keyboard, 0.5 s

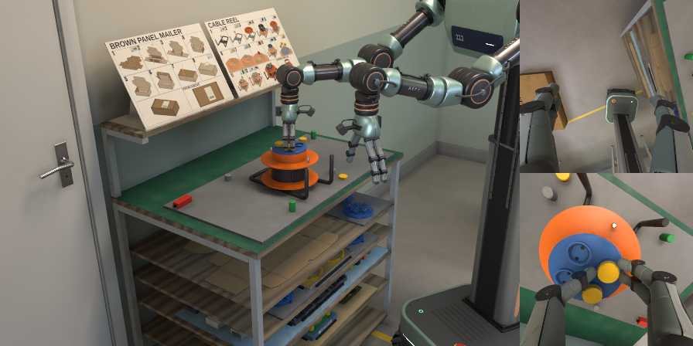R 78 683 1805, 0 100 -2, -14 -2 -99, 29, tips 0 -23 145, 12 23 146, -12 24 147. L 248 584 1361, 0 100 0, -37 0 93, 126, tips 0 75 145, 12 -74 147, -12 -74 147. Base. Camera 853, -1 40 92, 100 4 0

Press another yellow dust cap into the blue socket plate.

R> r20 w1 x5 thumb 0 3 1 index 0 -4 0 middle 0 -4 0
